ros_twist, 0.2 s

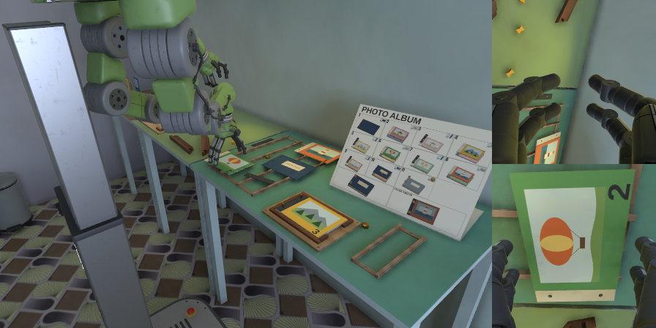R 443 201 42, 0 0 -100, -100 -6 0, 126, tips 18 -74 147, 18 74 147, -18 74 147, -18 -74 146. L 555 398 300, 63 26 -73, 70 21 68, 29, tips 18 23 146, 18 -23 146, -18 -22 146, -18 23 147. Base. Camera -175 -826 611, 50 73 -46, 81 -59 -5

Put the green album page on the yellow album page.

right_twist: {linear: {x: -0.002, y: 0.003, z: -0.073}, angular: {x: 0.00, y: 0.00, z: 0.00}}
right_gripper: {position: 0.126}
right_thumb: {thumb_x: 0.000, thumb_y: 0.000, thumb_z: 0.000}
right_index: {index_x: 0.000, index_y: 0.000, index_z: 0.000}
right_middle: {middle_x: 0.000, middle_y: 0.000, middle_z: 0.000}
right_ring: {ring_x: 0.000, ring_y: 0.000, ring_z: 0.000}
left_twist: {linear: {x: 0.000, y: 0.000, z: 0.000}, angular: {x: 0.00, y: 0.00, z: 0.00}}
left_gripper: {position: 0.030}
left_thumb: {thumb_x: 0.000, thumb_y: 0.000, thumb_z: 0.000}
left_index: {index_x: 0.000, index_y: 0.000, index_z: 0.000}
left_middle: {middle_x: 0.000, middle_y: 0.000, middle_z: 0.000}
left_ring: {ring_x: 0.000, ring_y: 0.000, ring_z: 0.000}
cmd_vel: {linear: {x: 0.000, y: 0.000}, angular: {z: 0.00}}
